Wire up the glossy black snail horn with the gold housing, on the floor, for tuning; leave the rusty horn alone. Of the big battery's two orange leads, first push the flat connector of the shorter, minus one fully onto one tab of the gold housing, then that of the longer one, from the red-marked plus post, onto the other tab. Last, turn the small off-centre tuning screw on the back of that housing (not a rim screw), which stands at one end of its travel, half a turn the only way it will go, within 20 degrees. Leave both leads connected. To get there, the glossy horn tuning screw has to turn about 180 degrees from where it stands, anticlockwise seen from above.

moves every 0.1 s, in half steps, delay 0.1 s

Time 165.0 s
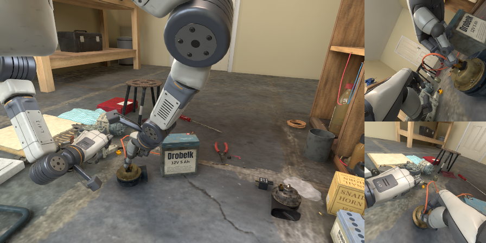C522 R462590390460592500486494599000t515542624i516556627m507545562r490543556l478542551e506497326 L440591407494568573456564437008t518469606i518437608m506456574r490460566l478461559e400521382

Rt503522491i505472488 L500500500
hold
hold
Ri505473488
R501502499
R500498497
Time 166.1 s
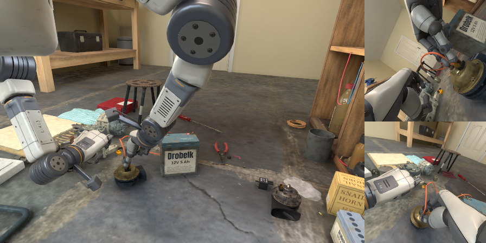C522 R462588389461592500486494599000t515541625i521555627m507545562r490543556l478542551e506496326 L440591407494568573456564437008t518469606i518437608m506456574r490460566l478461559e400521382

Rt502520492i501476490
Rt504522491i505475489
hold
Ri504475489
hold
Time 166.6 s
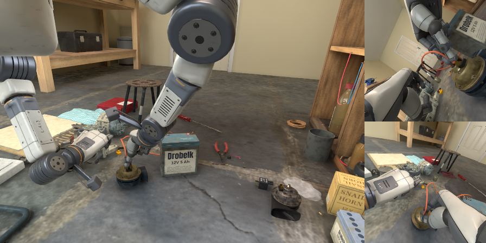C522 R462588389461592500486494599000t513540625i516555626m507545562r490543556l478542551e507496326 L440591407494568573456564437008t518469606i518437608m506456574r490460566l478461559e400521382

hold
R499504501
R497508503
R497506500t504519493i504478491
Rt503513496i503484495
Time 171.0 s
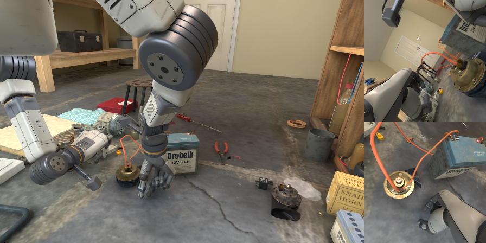C522 R478604374468587464549548572010t515529625i515564625m506544574r490540566l479539559e499504324 L440591407494568573456564437008t518469606i518437608m506456574r490460566l478461559e400520382

R499500501500500500500
hold
hold
L504498499490510504500
L509494494479520507500
L510494493474524508500
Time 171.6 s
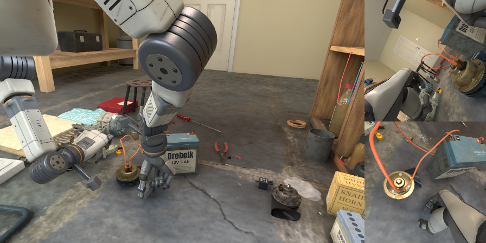C522 R478604374468587464549548572010t515529625i515564625m506544574r490540566l479539559e499505324 L440591407495570572453562437008t518469606i518437608m506456574r490460566l478461559e398520384

L511494495476526510500
L510494496476526510500
L511494495476526510500
L513494496476524510500
L516496496474524508500
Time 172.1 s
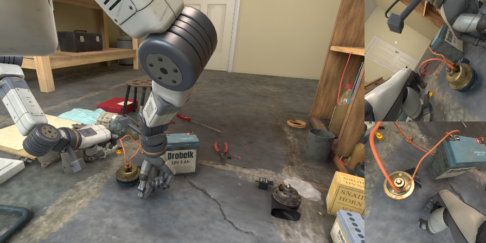C522 R478604374468587464549548572010t515529625i515564625m506544574r490540566l479539559e499505324 L444590404503585553434541438008t518469606i518437608m506456574r490460566l478461559e384515397

L520500497474524508500
L524504499476526510500
L530506499477524508500
L533508499474524508500
L534508501474524508500
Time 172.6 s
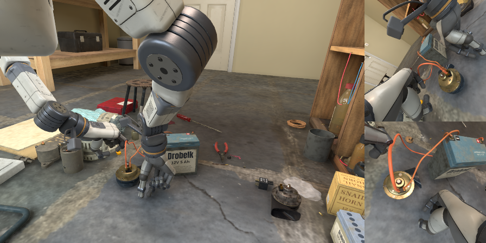C522 R478604374468587464549548572010t515529625i515564625m506544574r490540566l479539559e499505324 L450591403506595530417521448008t518469606i518437608m506456574r490460566l478461559e381511410

L534508501477522508500
L531508500480520508500
L528508500482520507500
L527508499482518507500
L523508500483516505500
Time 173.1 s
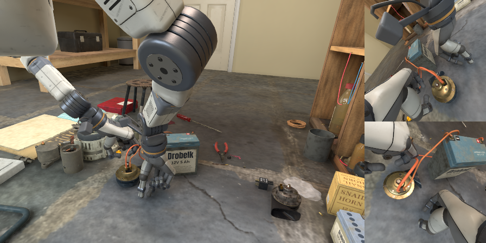C522 R478604374468587464549548572010t515529625i515564625m506544574r490540566l479539559e499505324 L459593402502600509407505464008t518469606i518437608m506456574r490460566l478461559e386510421

L514504500490510504500
L504502501
hold
hold
hold
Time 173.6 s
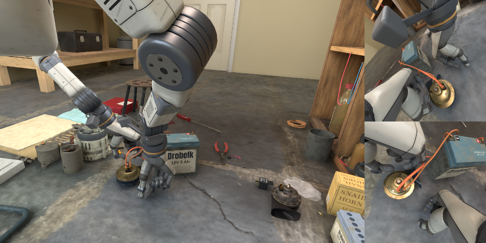C522 R478604374468587464549548572010t515529625i515564625m506544574r490540566l479539559e499505324 L462594401500600500404500471008t518469606i518437608m506456574r490460566l478461559e389509425

L503508494500496494500
L503516489502492490500
L500516489502494493500e500512477
L500512494
L501510499
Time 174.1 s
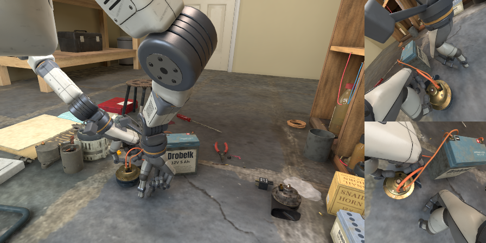C522 R478604374468587464549548572010t515529625i515564625m506544574r490540566l479539559e499505324 L462597400504600501406505468008t518469606i518437608m506456574r490460566l478461559e389511421

R500500500 L500510500
hold
hold
hold
hold
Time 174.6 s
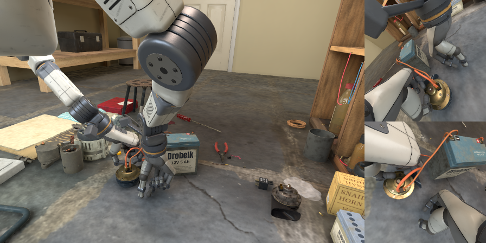C522 R478604374468587464549548572010t515529625i515564625m506544574r490540566l479539559e499505324 L462599400505600501406505468008t518469606i518437608m506456574r490460566l478461559e389511420

hold
Lt499499501
hold
hold
hold
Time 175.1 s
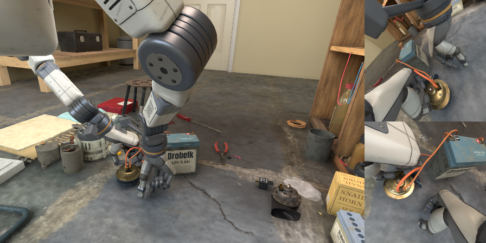C522 R478604374468587464549548572010t515529625i515564625m506544574r490540566l479539559e499505324 L462598399504600501406505468007t517468606i518437608m506456574r490460566l478461559e389511420

L501504501
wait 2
Lt500501500
Li500501499
hold
Lt501496501i501505500
Lt500496501
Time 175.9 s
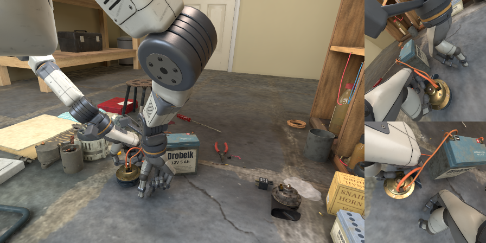C522 R478604374468587464549548572010t515529625i515564625m506544574r490540566l479539559e499505324 L463599400504600501406505468007t517468606i518437607m506456574r490460566l478461559e389512420

Li500505500
Li500505500
Lt500498500i499500500
Lt500498500i500499500
Lt501499498i501504498
Lt501492495i502511494m500500497r500500497l501500498
Lt502486491i503517490
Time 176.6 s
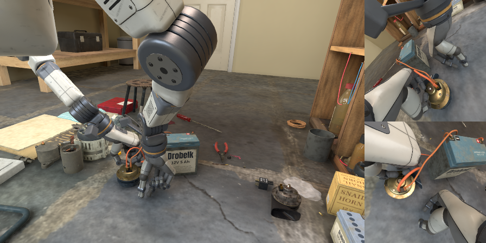C522 R478604374468587464549548572010t515529625i515564625m506544574r490540566l479539559e499505324 L463599400505600501406505468000t517463606i518441608m506456574r490460566l478461559e389512420

Lt502485492i503516491m500500497r500500497l501499497
Lt501489494i502512494m500500497r500500497
Lt501492496i501509496m500500497r500500497l501500498
Lt501494497i501507497m500500497r500500497l500500498
Lt500497499i500505499m500500497l500500498
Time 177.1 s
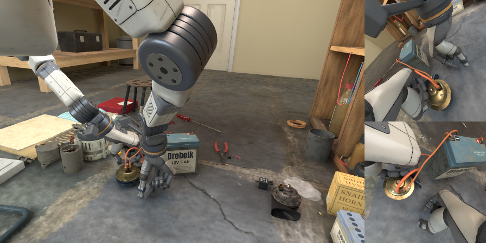C522 R478604374468587464549548572010t515529625i515564625m506544574r490540566l479539559e499505324 L463599400505600501406505467000t518462605i520446606m506456569r490460562l479460556e389512420

Lt500498500i500503500m500500499r500499499
Li500503499m500500501r500499501l500500501
L497506500m500500503
L497510500500502500500r500500502l500500502
L497510500500514500500
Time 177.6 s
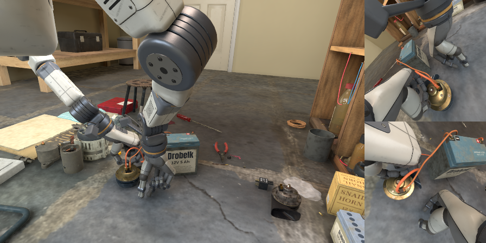C522 R478604374468587464549548572010t515529625i515564625m506544574r490540566l479539559e499505324 L463599400505600501405505468000t518462605i520447607m506456569r490459561l479460555e389512420

L497508500501526501500
L499508499501532501500
L499508499501534501500
L497508500499534501500
L496508499499534501500
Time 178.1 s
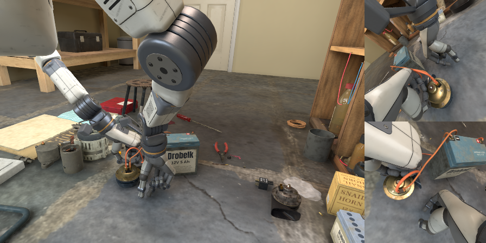C522 R478604374468587464549548572010t515529625i515564625m506544574r490540566l479539559e499505324 L463599400506600501400506493000t518463605i520447606m506456570r490459562l479460556e391509426

L497508497501534501500
L497508497501534501500
L496508496499536501500
L494506497499536501500
L494506497501534501500
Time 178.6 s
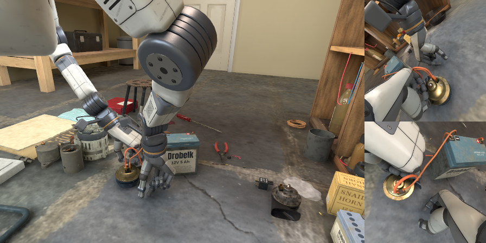C522 R478604374468587464549548572010t515529625i515564625m506544574r490540566l479539559e499505324 L464599400506600498403506525000t518462605i520447606m506456570r490459562l479460556e397506434

L496506499501532501500
L496506499500520503500
hold
L494506500500502500500t500498499i500503500
Lt500497499
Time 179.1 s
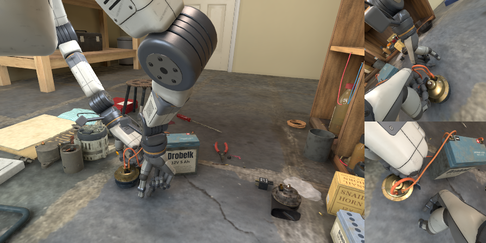C522 R478604374468587464549548572010t515529625i515564625m506544574r490540566l479539559e499505324 L464599399505600497409505542000t518461605i520448606m506456570r490459562l479460556e404503440

Lt500496498i500504499
Lt501498499i500502500
Lt501498500
L496500501t501500500i500500501m500500501
L496494501t501504501i499494502m500500502r500500502l500500502
L499492499500490500500t500507502i498490502r500501503l501501503
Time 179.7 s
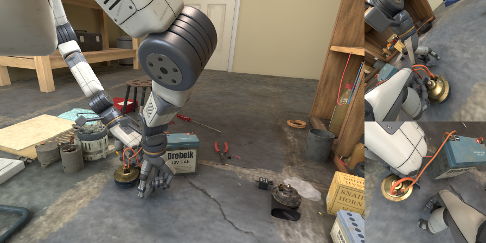C522 R478604374468587464549548572010t515529625i515564625m506544574r490540566l479539559e499505324 L464599399505600497409505542000t517460605i519449606m506456570r490459562l479460556e403503440

L500492497500476500500t500507501i499490501m500500502
L499494496500468500500t500505501i499492500m500500502r500500502l500500502
L500496497501468499500i499495500m500500502l500500501e475512477
L499498499501468499500m500500502
L499500499500468500500i500501500
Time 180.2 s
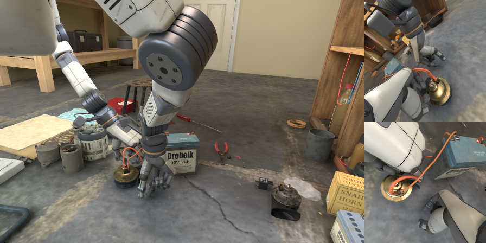C522 R478604374468587464549548572010t515529625i515564625m506544574r490540566l479539559e499505324 L463597399505600499403505522006t518468606i518437607m506456573r490460566l479461560e397504436

L497500497500470500500
L499498499501470499500
L500498497500468500500
L499500499500468500500
L499500499501470499500
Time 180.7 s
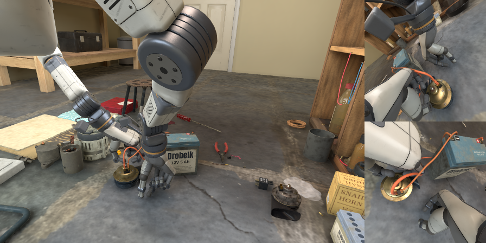C522 R478604374468587464549548572010t515529625i515564625m506544574r490540566l479539559e499505324 L463597398505600500401505491006t518468606i518437608m506457574r490460566l479461560e392508428

L499498499500470500500
L499498499500480500500
L499500499500492500500
hold
hold
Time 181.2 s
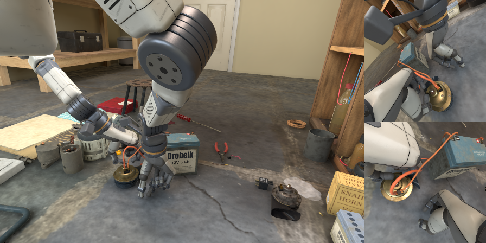C522 R478604374468587464549548572010t515529625i515564625m506544574r490540566l479539559e499505324 L462597398505600501405505471006t518468606i518437608m506457574r490460566l479461560e389510422

R509500497
R516498496 L497500500
R518496496 L494500500
R516498496 L494498500
R509500497
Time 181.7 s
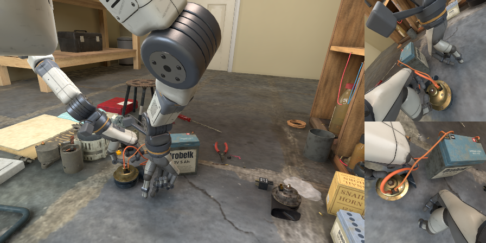C522 R481603374468587464549548572010t515529625i515564625m506544574r490540566l479539559e500504323 L461597398505600501405505471006t518468606i518437608m506457574r490460566l479461560e389510422

hold
hold
L501488499499500504500
L501474499498498510500
L501468499497496511500
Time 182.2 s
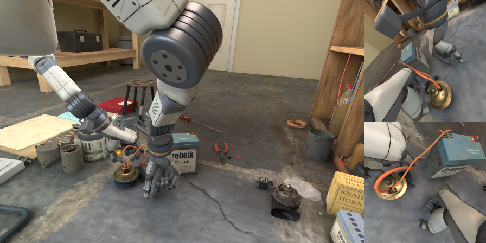C522 R482603373468587464549548572010t515529625i515564625m506544574r490540566l479539559e500504323 L461594398503600501405503470006t518468606i518437608m506457574r490460566l479461560e388510423

R500500500 L501470499496498510500
L500482497498500507500
L499494499500500503500
hold
hold
hold
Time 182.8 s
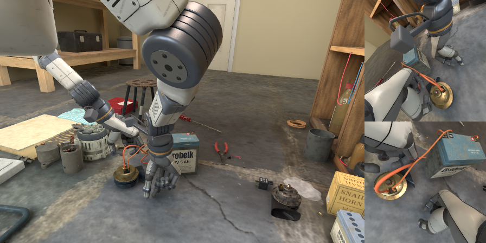C522 R482603373468587464549548572010t515529625i515564625m506544574r490540566l479539559e500504323 L461589398497600499405496469006t518468606i518437608m506457574r490460566l479461560e389508426

Lt500502504i499497506
Lt500513513i497485515
Lt500529518i497468517
Lt499538513i498463509
Lt499531504i500476501
Lt498517499i501488498
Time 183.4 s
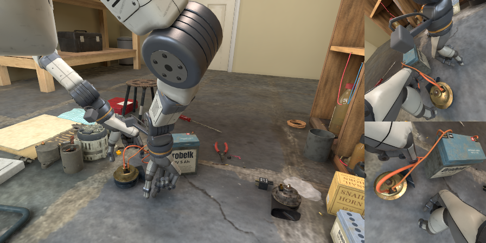C522 R482603373468587464549548572010t515529625i515564625m506544574r490540566l479539559e500504323 L461589398497600499405496469057t517501625i514401625m506456574r490460566l479461560e389508426

Lt498507498
hold
Lt499498501i500502501
Lt500486502i500511502
Lt500484501i500511501
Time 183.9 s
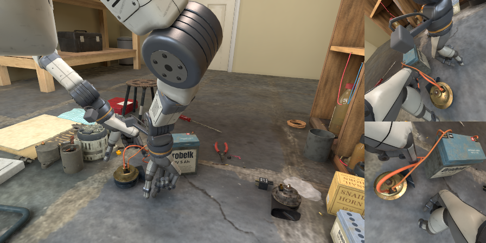C522 R482603373468587464549548572010t515529625i515564625m506544574r490540566l479539559e500504323 L461589398497600499405496469070t515511623i515396624m506456574r490460566l479461560e389508426

Lt500487500i500511500
Lt500494500
Li500509499
Lt500499498i500512500
Lt500492499i500513500
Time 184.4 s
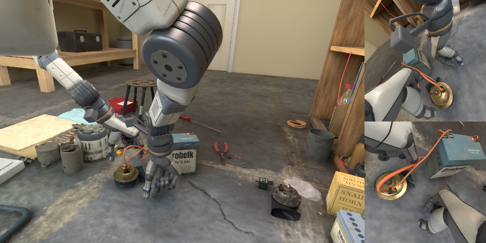C522 R482603373468587464549548572010t515529625i515564625m506544574r490540566l479539559e500504323 L461589398497600499405496469046t515496625i515413625m506456574r490460566l479461560e389508426

Lt500490500i500512500
Lt500489500i500512500
Lt500489500i500512500
Lt500491500i500512500
Lt500490500i500505500
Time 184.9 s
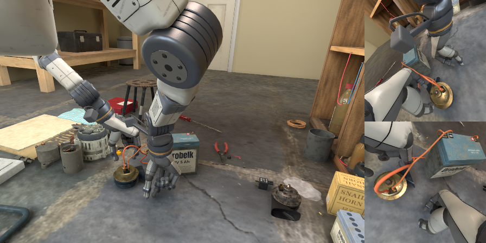C522 R482603373468587464549548572010t515529625i515564625m506544574r490540566l479539559e500504323 L461589398497600499405496469022t515482624i515432625m506457574r490460566l479461560e389508426

Lt500490500i500505500
Li500501500
Lt501493498i502512497m500500499r500500499l500500499
Lt500496500i500501500m500500501r499500500l500500499
Lt501490497i502510497m500500499r500500499
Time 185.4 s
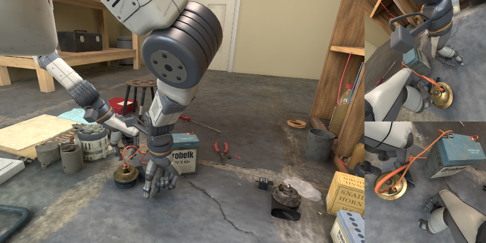C522 R482603373468587464549548572010t515529625i515564625m506544574r490540566l479539559e500504323 L461589398497600499405496469005t515469624i516443624m506456574r490460565l479461559e389508426

Lt502479493i503518492m500500497r500500497l500500498
Lt500497499i500503499m500500499r500500501l501500500
Lt499507502i498489503m500500501l500500501
Lt499507503r500500502
Ll500500501
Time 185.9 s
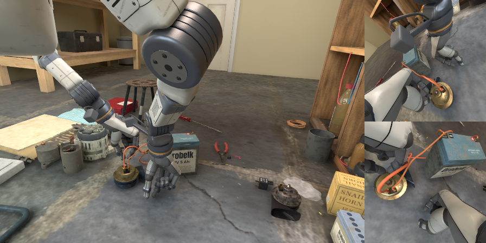C522 R482603373468587464549548572010t515529625i515564625m506544574r490540566l479539559e500504323 L461589398497600499405496469000t515465623i516443624m506456574r490460566l479461559e389508426

hold
hold
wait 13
L500510500501498496500
L501520499502498493500
L501522499
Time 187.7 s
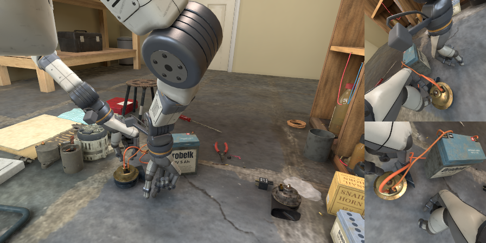C522 R482603373468587464549548572010t515529625i515564625m506544574r490540566l479539559e500504323 L461591398499600499405498468005t515468625i515439625m506456574r490460566l479461560e389508425

L500514500
L500510500e506504500
L500510500e506504500
Le504502499
hold
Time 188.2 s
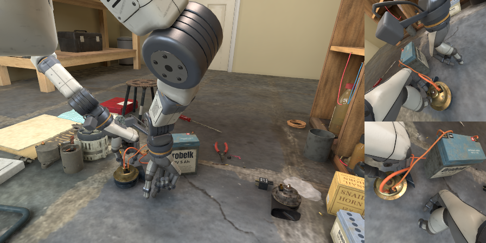C522 R482603373468587464549548572010t515529625i515564625m506544574r490540566l479539559e500504323 L461594397500600499405500468006t514469625i515439625m506456574r490460566l479461560e390510424

R500500500
Lt501498499
Lt501492499i500504500
Lt501493500
L499506501t501494500
Lt501494499i500501500
Lt501492499i500498500
hold
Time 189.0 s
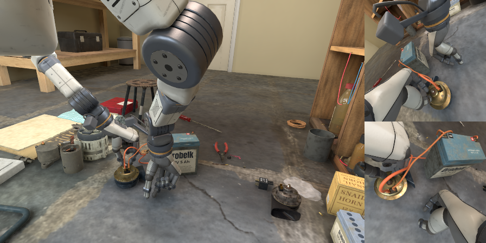C522 R482603373468587464549548572010t515529625i515564625m506544574r490540566l479539559e500504323 L461594397499600499405499468001t514466625i516443625m506456574r490460566l479461560e390510424

hold
Lt501492499
hold
Lt501492499
Lt501492499
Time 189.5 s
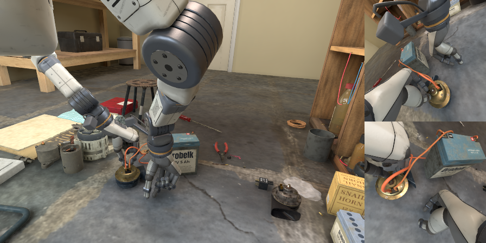C522 R482603373468587464549548572010t515529625i515564625m506544574r490540566l479539559e500504323 L461594397500600499405499468000t514461625i516440625m506456574r490460566l479461560e390510424

Lt501494499
Lt501490496i501507498m500500499r500500499l500500499
Lt501490496i501508498m500500497r500500497l500500498
Ll501500497
Lm500500497r500500497
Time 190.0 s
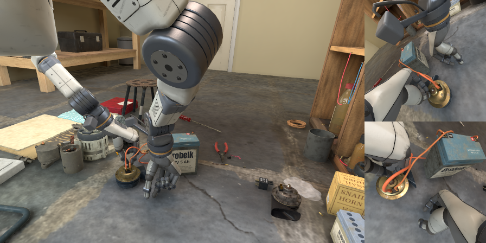C522 R482603373468587464549548572010t515529625i515564625m506544574r490540566l479539559e500504323 L462594397500600499405500468000t515455624i516442625m506456573r490460565l478461559e390510424

Lm500500497r500499498l501499498
Lr500499498
hold
Ll500500499
L496510501
L496516501
L494518500501500501500m500500501r500500501l500500501
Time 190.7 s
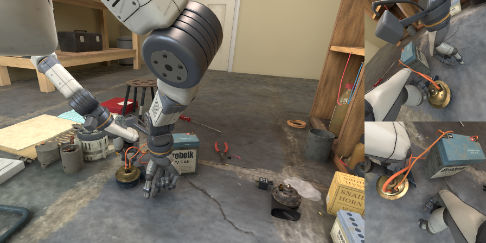C522 R482603373468587464549548572010t515529625i515564625m506544574r490540566l479539559e500504323 L462594398501600499405500468000t514455624i516443625m506456569r490459561l479460555e390510424

L494522500
hold
L494524503
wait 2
L494524503500512503500
L494524503500526503500
